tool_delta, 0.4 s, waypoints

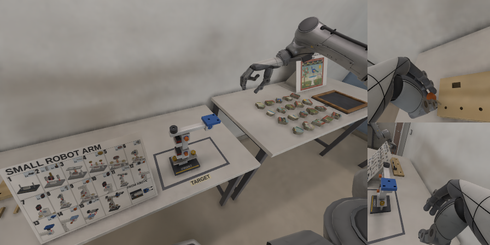R 308 282 558, -23 96 -14, -93 -18 31, 38, tips 14 23 134, 25 78 135, 7 77 136, -11 43 72. L -798 533 227, -3 100 2, 78 4 -62, 9, tips 16 -37 134, 26 -62 136, 6 -61 135, -11 -45 61. Base. Camera 633, 0 66 75, 100 0 0

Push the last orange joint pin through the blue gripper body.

R500500500500500500499t500500500m500501500r500500499 L503502493499499501491t500487496i498508497m500506497r500499499 B500500500
